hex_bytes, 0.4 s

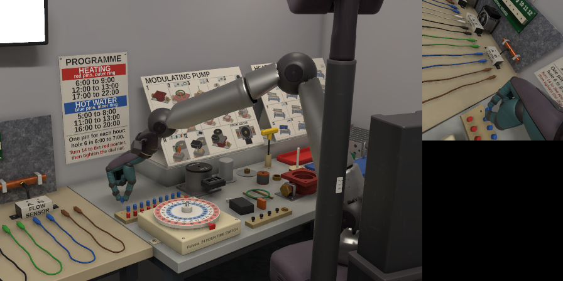R -231 523 1246, 0 100 0, -96 0 28, 0, tips 15 36 124, 16 56 126, 6 44 68, -10 40 60, -21 39 54. Base. Camera 585, 0 28 96, 100 -1 0

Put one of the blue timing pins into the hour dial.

8D54016B38168027C1FFF8008008008008008008018017DA80180C7DD7FC8137DB800800800
